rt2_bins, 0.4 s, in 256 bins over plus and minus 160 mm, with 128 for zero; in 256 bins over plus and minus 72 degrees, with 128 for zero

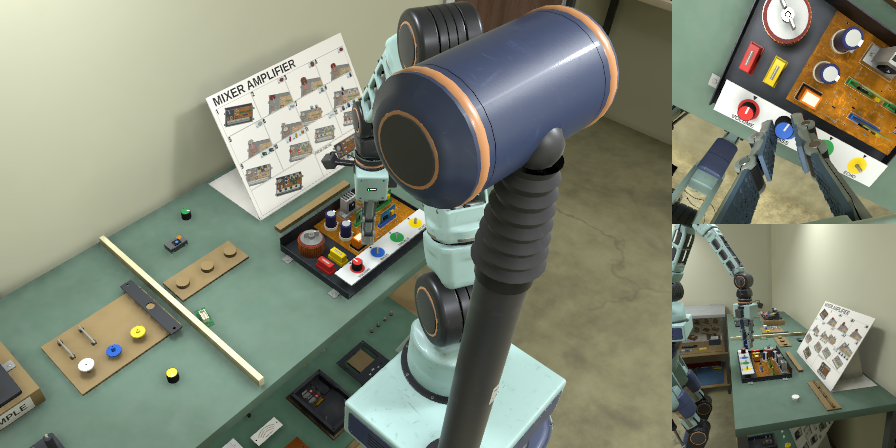R 379 -199 947, 1 0 -100, 71 -71 1, 21. Base. Camera -273 573 1904, 51 -53 -68, -72 -70 1

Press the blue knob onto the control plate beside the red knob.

0 116 117 120 129 129 135 255 128 128 128
